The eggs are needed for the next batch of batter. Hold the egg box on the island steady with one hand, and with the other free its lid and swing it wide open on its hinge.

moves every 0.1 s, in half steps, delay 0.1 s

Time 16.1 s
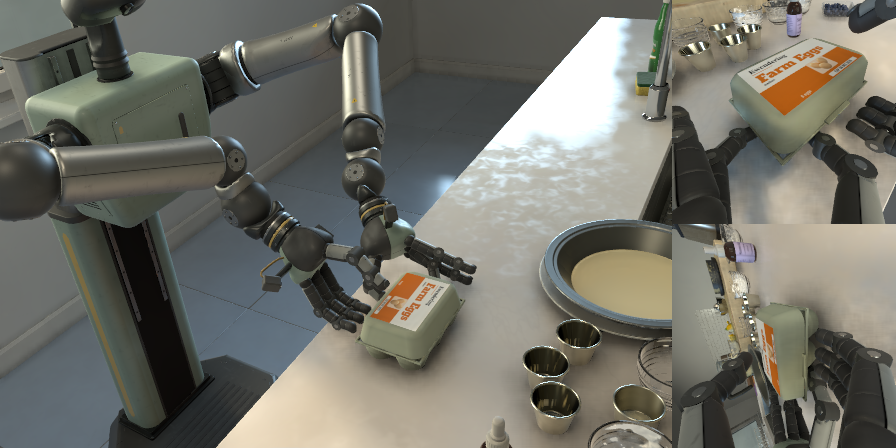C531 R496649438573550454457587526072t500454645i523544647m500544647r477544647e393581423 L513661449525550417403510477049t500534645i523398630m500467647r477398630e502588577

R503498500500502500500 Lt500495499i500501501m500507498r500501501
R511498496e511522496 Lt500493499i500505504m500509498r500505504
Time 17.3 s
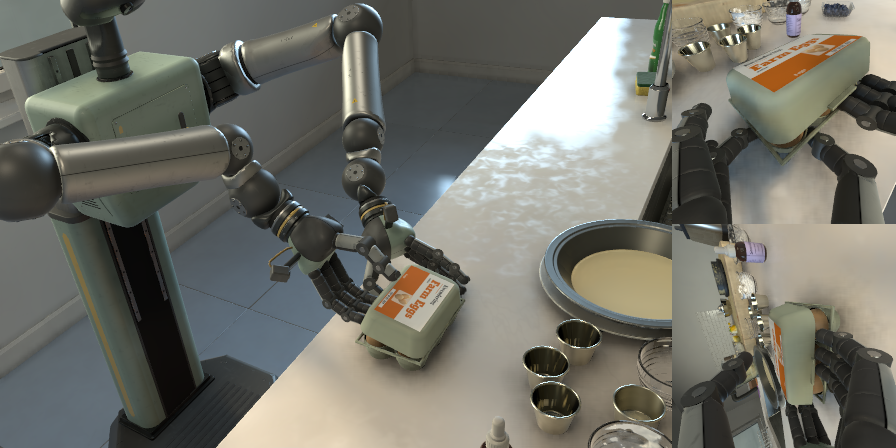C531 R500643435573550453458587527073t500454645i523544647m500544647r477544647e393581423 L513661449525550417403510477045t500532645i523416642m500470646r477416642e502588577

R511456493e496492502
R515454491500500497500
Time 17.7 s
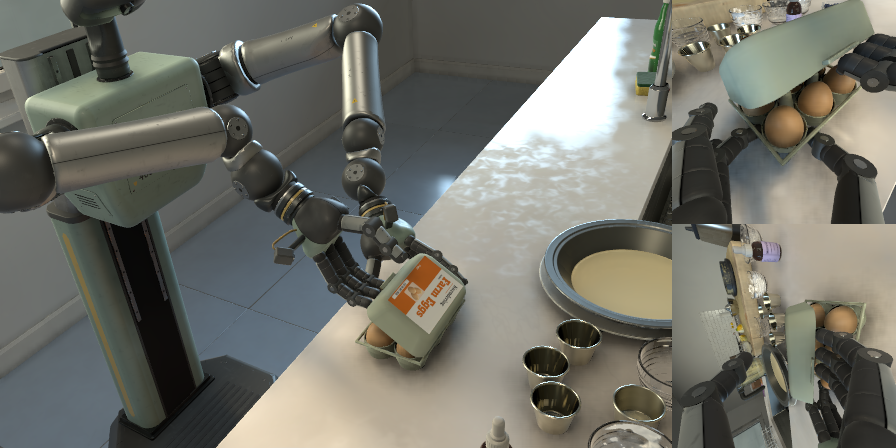C531 R503635433573550453458587527073t500454645i523544647m500544647r477544647e392578424 L513661449525550417403510477045t500532645i523419644m500470646r477419644e502588577

R526454482493494489500
R529458479491494488500
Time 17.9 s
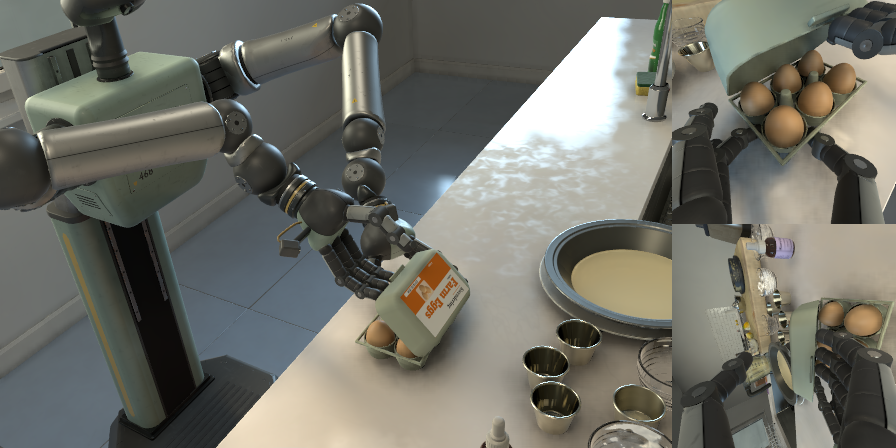C531 R506630432575547453461589525073t500454645i523544647m500544647r477544647e391577424 L513661449525550417403510477045t500532645i523420644m500470646r477419644e502588577

R534464476493494487500e493516489
R538470477493492487500e496520489
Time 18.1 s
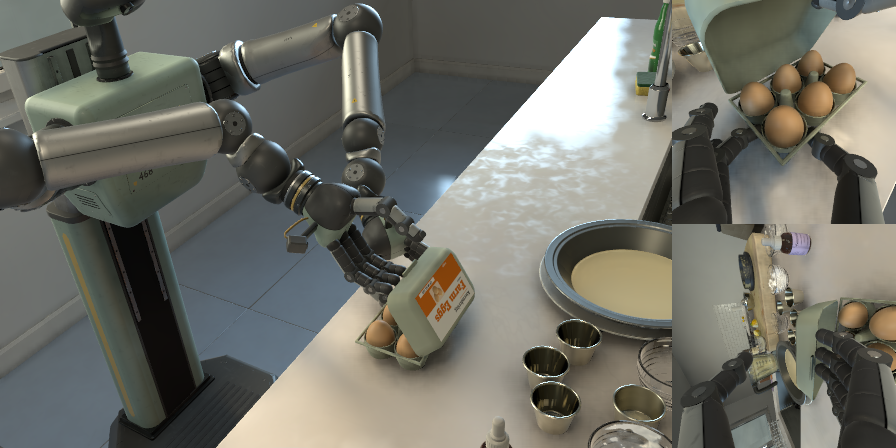C531 R509625429578542454464591521073t500454645i523544647m500544647r477544647e390577424 L513661449525550417403510477045t500532645i523420644m500470646r477419644e502588577

R541476473493492487500e502520491
R541484473493494487500
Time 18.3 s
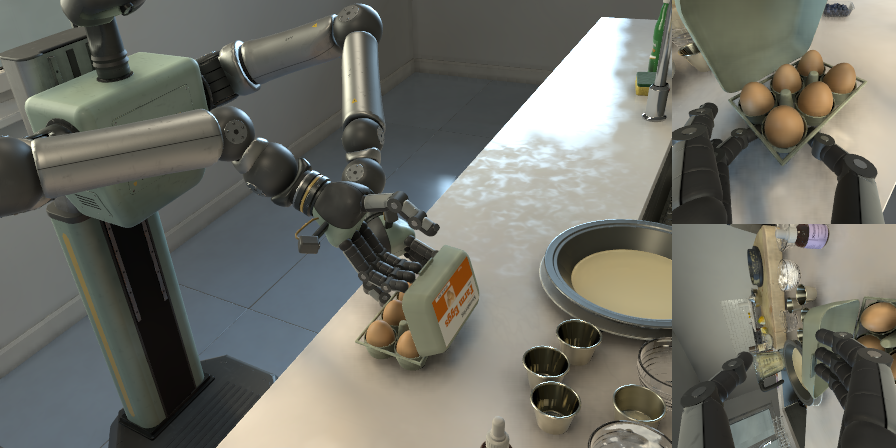C531 R515621426582536455469593517073t500454645i523544647m500544647r477544647e389579422 L513661449525550417403510477045t500532645i523420644m500470646r477420644e502588577

R542492472493494487500
R542498472493494487500
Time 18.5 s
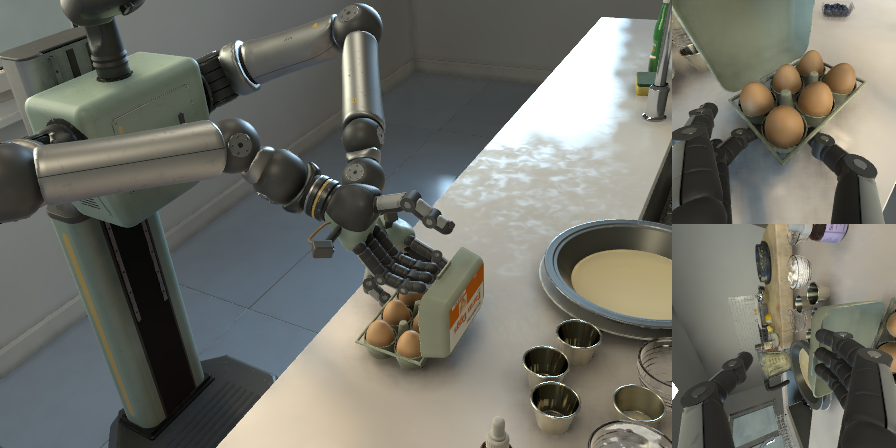C531 R520620423584531456473595514073t500454645i523544647m500544647r477544647e389580422 L513661449525550417403510477045t500532645i523420644m500470646r477420644e502588577

R538504474494494488500
R534508476494494488500e518510503
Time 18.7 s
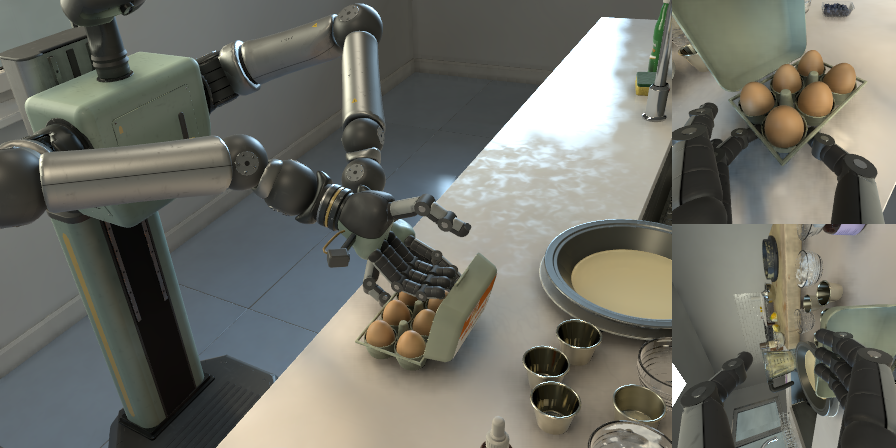C531 R525620419587526457477597511073t500454645i523544647m500544647r477544647e390582422 L513661449525550417403510477045t500532645i523420644m500470646r477420644e502588577

R530510480494494488500e518506506
R525512484495494491500e520516503
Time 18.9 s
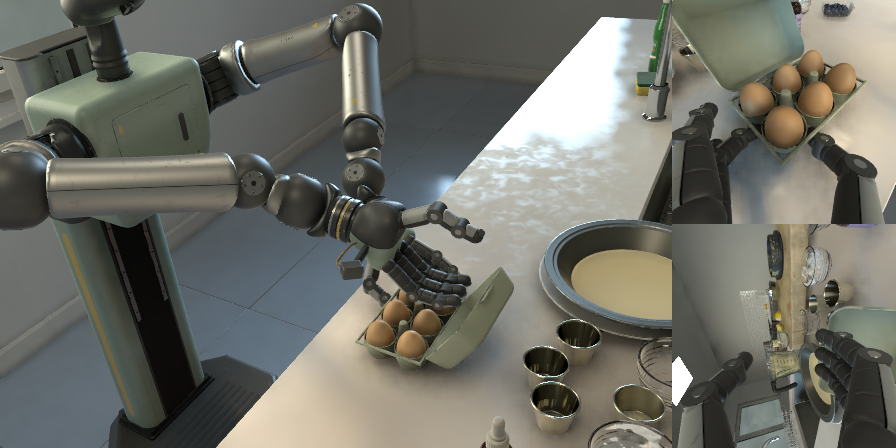C531 R528621417588521458481598509073t500454645i523544647m500544647r477544647e392583422 L513661449525550417403510477045t500532645i523420644m500470646r477420644e502588577

R516510489496496495500e514522498
hold
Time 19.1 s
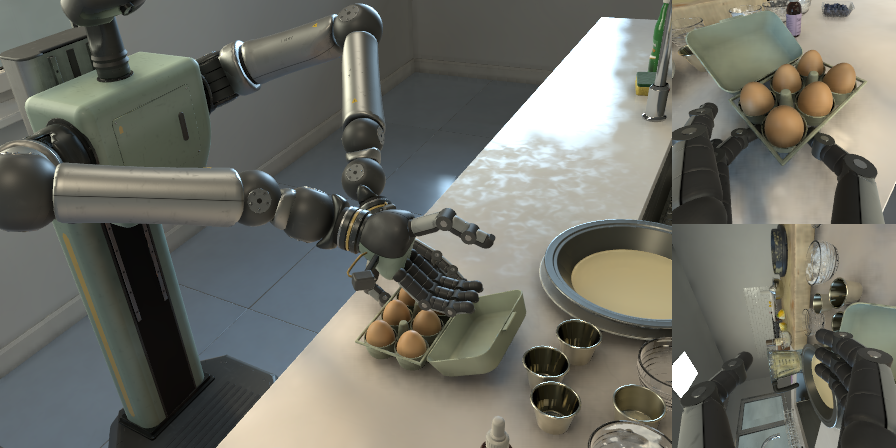C531 R531623415590518460484598507073t500454645i523544647m500544647r477544647e394584422 L513661449525550417403510477045t500532645i523420644m500470646r477420644e502588577

R499498502
hold
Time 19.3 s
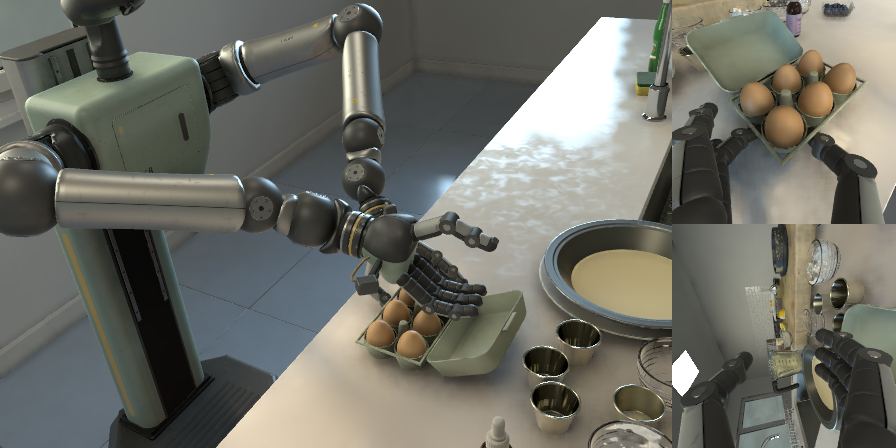C531 R532623414590517460484598507073t500454645i523544647m500544647r477544647e394585422 L513661449525550417403510477045t500532645i523420644m500470646r477420644e502588577

hold
R499498502
hold
L498496503
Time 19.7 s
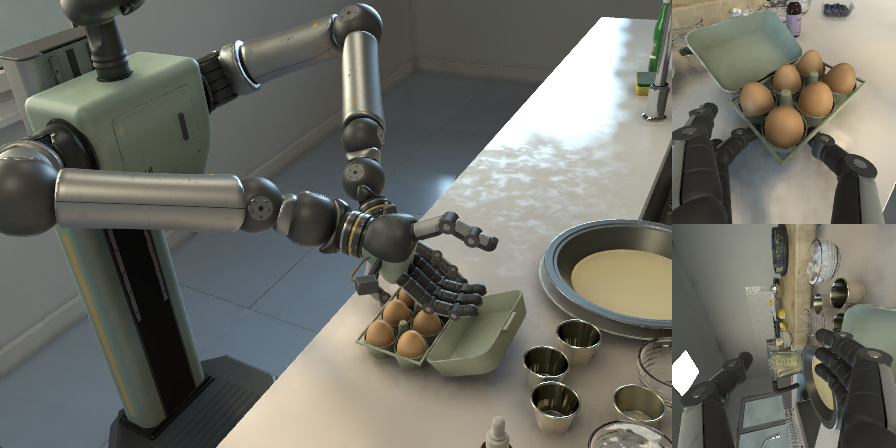C531 R532623414590517460484598507073t500454645i523544647m500544647r477544647e394585422 L513661449525550417403510477045t500532645i523420644m500470646r477420644e502588577

hold
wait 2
R487484510t500497500i500504500m500504500r500504500 Lt500497499m500504499
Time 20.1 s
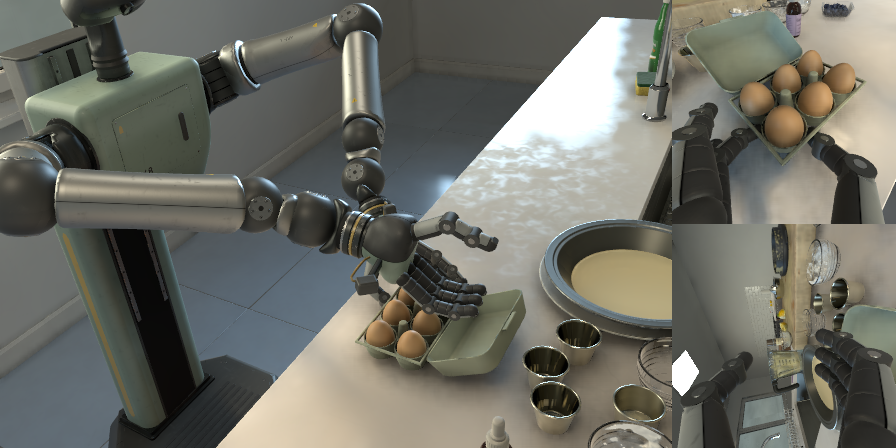C531 R532623414590517460484598507073t500454645i523544647m500544647r477544647e394585422 L513661449525550417403510477045t500532645i523420644m500470646r477420644e502587577

R472468516t500493500i500508500m500507500r500507500 Lt500500501m500501500
R456456524t500490500i500510500m500510500r500510500 L498496506t500501500m500499500
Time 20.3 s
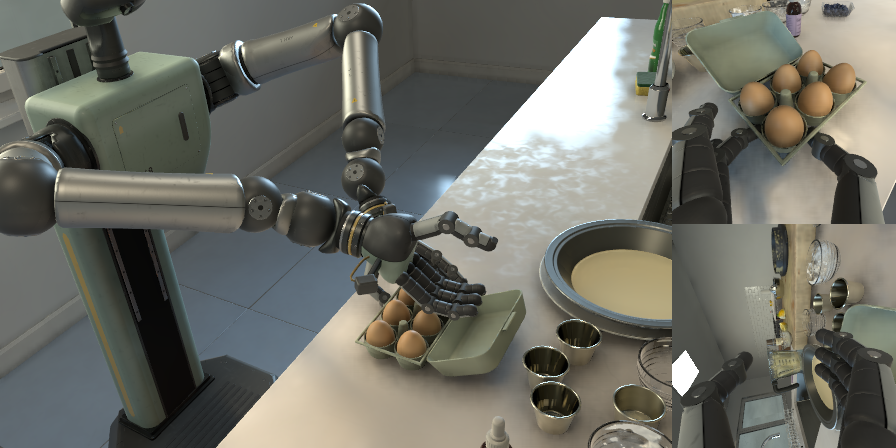C531 R532623415590518460484598507073t500454645i523544647m500544647r477544647e393585422 L513661449525550417403510477045t500532645i523420644m500470646r477420644e502587577

R444456530t500489500i500511500m500511500r500510500 L497496510t500501500
R437460529i500507500 L494496521m500499500
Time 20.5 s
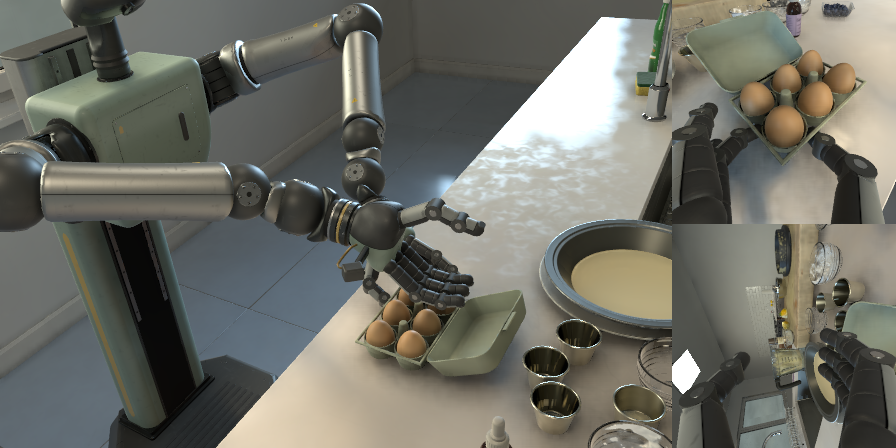C531 R527618417590517460484598507083t500449645i523550647m500550647r477550647e389582421 L513661449525550417403510477047t500534645i523420644m500469646r477420644e502587577

R434468527r500504500e450492486 L491494531m500500499
R431472527e449488491 L488484544t500503500m500496500
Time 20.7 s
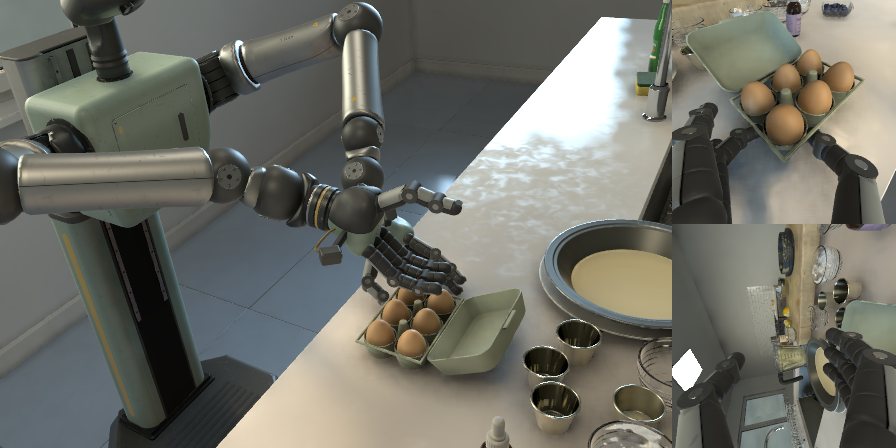C531 R520614420590517460484598507095t500443645i523556647m500556647r477556647e383580420 L512661451525550417403510477048t500534645i523420644m500468646r477420644e502587579

R429476526e450474499 L488476554t500507500i500492495m500493500r500492495
R428480528e449476501 L487464556t500510500i500486492m500490501r500486492
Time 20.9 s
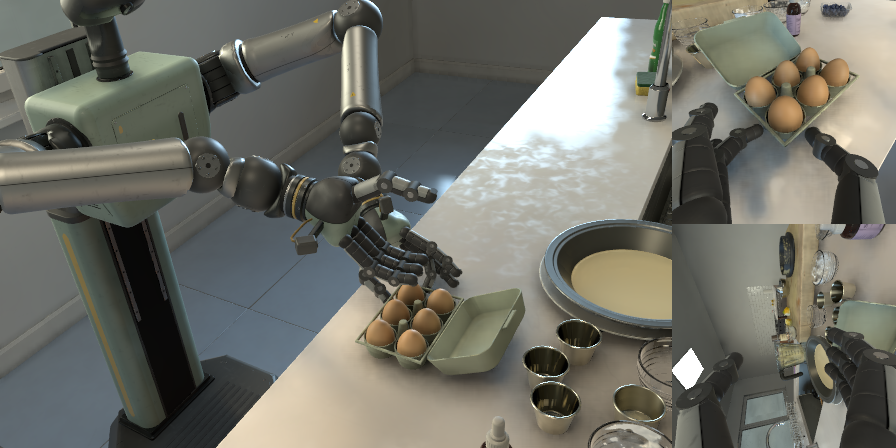C531 R512611423590517460484598507098t500442645i523557647m500557647r477557647e377579418 L511659455525550417403510477049t500534645i523420644m500468646r477420644e502586583

R428482528 L487452553t500509500i500483489m500492500r500483489e492468549
R432488523 L489444547i500487491r500487491e488462549
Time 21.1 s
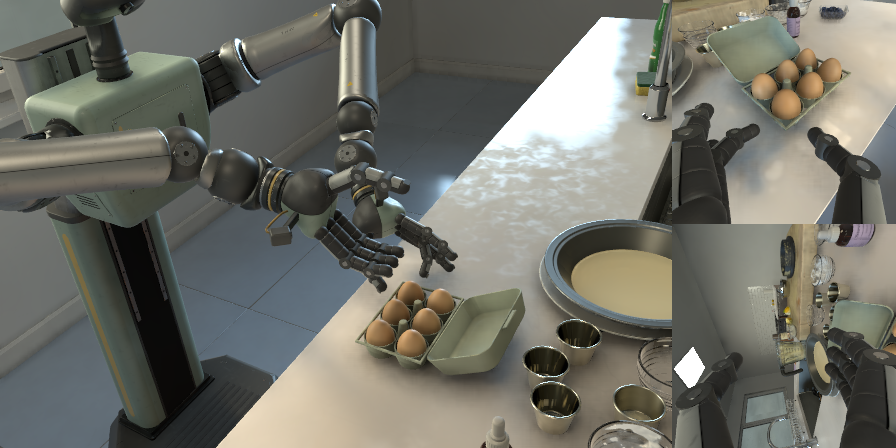C531 R504609425590517460484598507098t500442645i523557647m500557647r477557647e371576418 L510656462525550417403510477059t500539645i523414641m500463646r477413641e502583589

R437490519501500498500 L489442540i500491493
R448494515 L492446529i500494495r500493494
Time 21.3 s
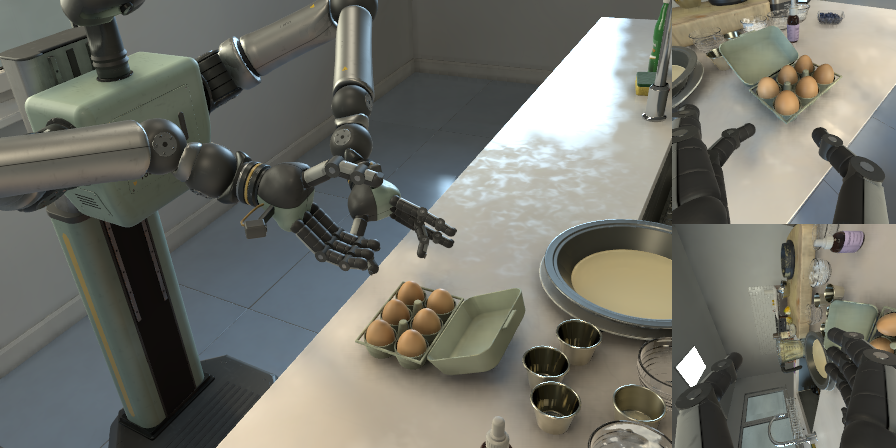C531 R499607427590517460484599507099t500441645i523557647m500557647r477557647e365575418 L509651465525550417403510477066t500542645i523406636m500459647r477405635e501579595

R460496512 L494456521m500499500
R478496508 L497476513r500496496
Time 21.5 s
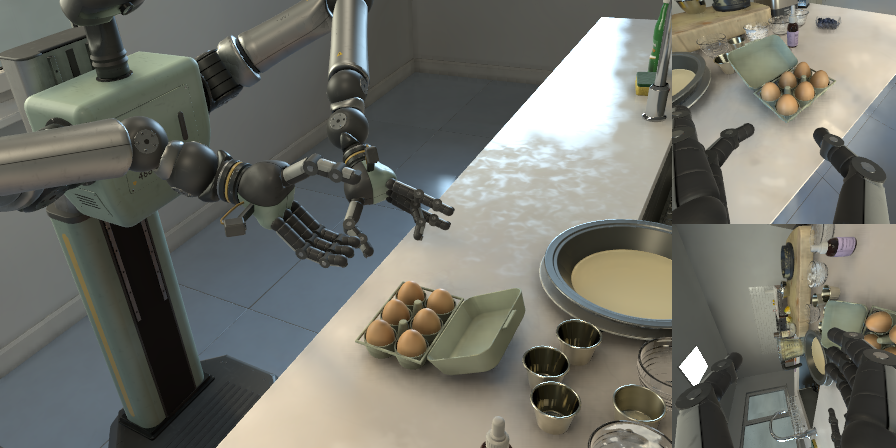C531 R491607429590517460485599507099t500441645i523557647m500557647r477557647e361576417 L508644470525550417403510477069t500544645i523399631m500458646r477402633e499576600

Li500498498r500498498
hold
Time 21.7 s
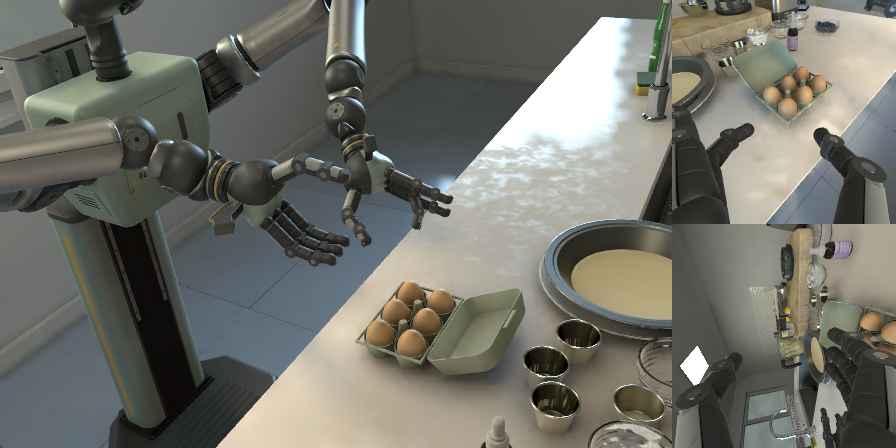C531 R488607430590517460485599507099t500441645i523557647m500557647r477557647e359576417 L507641471525550417403510477069t500544645i523399631m500458646r477399630e498574602

hold
Lr500496496
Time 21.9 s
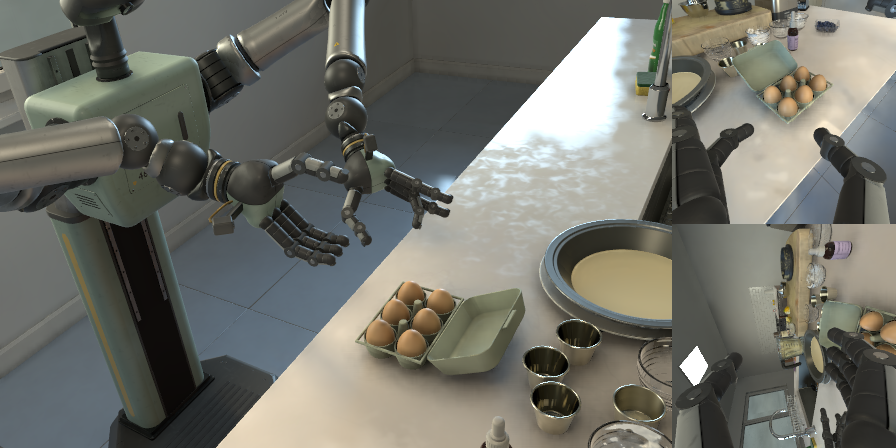C531 R488607430590517460485599507099t500441645i523557647m500557647r477557647e359576417 L508641471525550417403510477070t500544645i523399631m500457646r477400632e498574602

hold
hold
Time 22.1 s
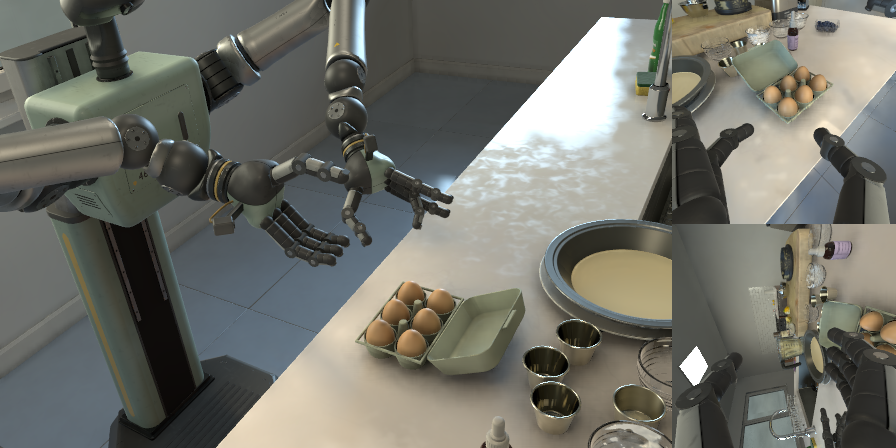C531 R488607430590517460485599507099t500441645i523557647m500557647r477557647e359576417 L508641471525550417403510477070t500544645i523399631m500457646r477400632e499574602

hold
hold
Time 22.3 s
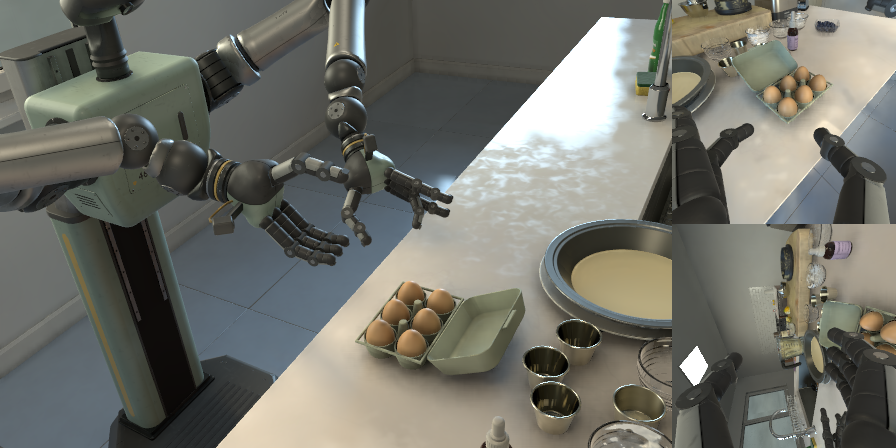C531 R488607430590517460485599507099t500441645i523557647m500557647r477557647e359575417 L508641471525550417403510477070t500544645i523399631m500457646r477400631e498574602

hold
hold
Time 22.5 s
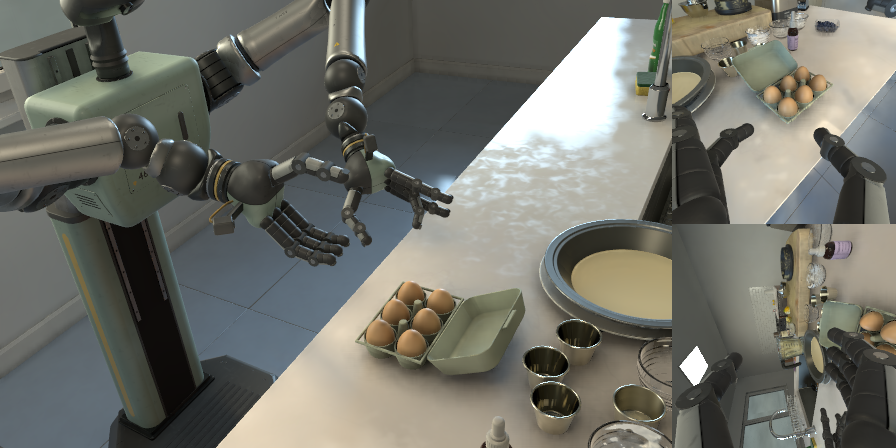C531 R488607430590517460485599507099t500441645i523557647m500557647r477557647e359575417 L508641471525550417403510477070t500544645i523399631m500457646r477400631e498574602

hold
hold
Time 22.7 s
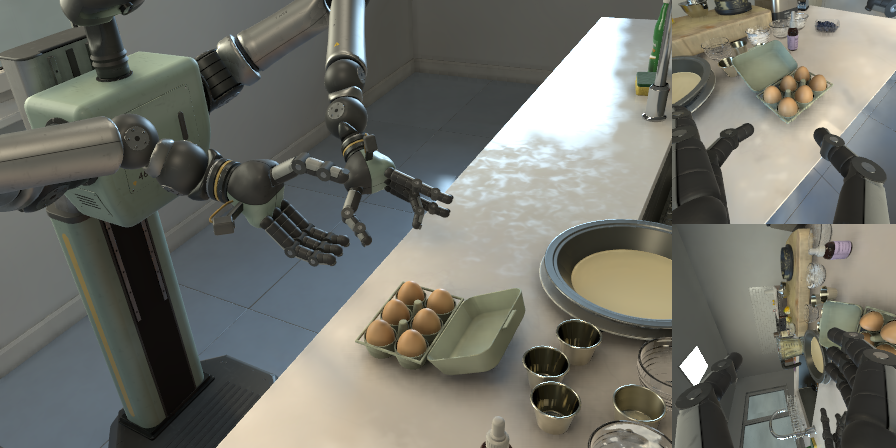C531 R488607430590517460485599507099t500441645i523557647m500557647r477557647e359575417 L508641471525550417403510477070t500544645i523399631m500457646r477400631e498574602

hold
hold
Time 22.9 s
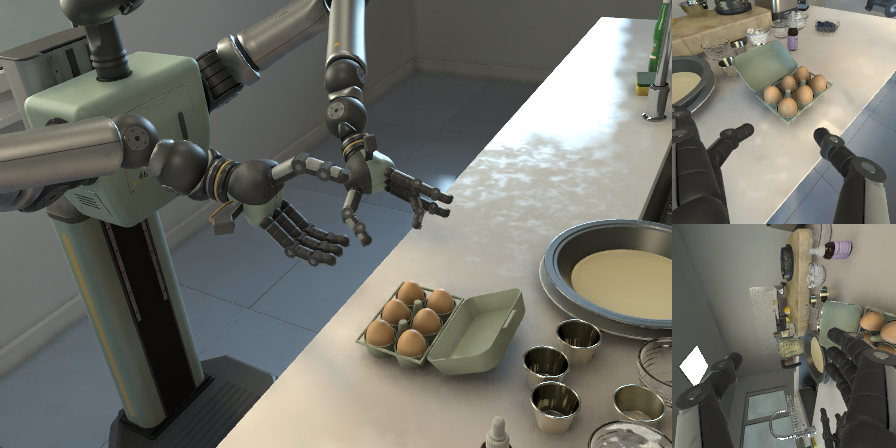C531 R488607430590517460485599507099t500441645i523557647m500557647r477557647e359575417 L508641471525550417403510477070t500544645i523399631m500457646r477400631e498574602

done
